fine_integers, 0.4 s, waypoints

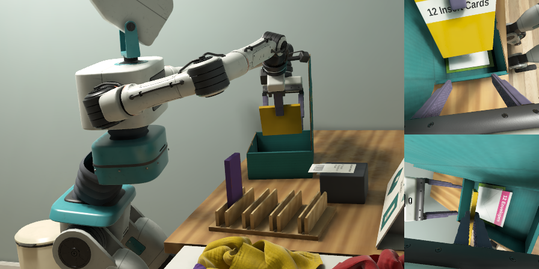R 491 90 177, 1 56 -83, 0 -83 -56, 9. L 498 226 89, -1 -35 -93, -100 4 0, 100. Base. Camera 558 -1783 552, -16 96 -23, 99 14 -8
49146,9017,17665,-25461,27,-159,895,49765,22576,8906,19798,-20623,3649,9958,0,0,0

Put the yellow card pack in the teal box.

49393,11081,17128,-25042,462,-186,0,49692,22609,7943,19902,-20680,3520,9963,-1,-3,-2
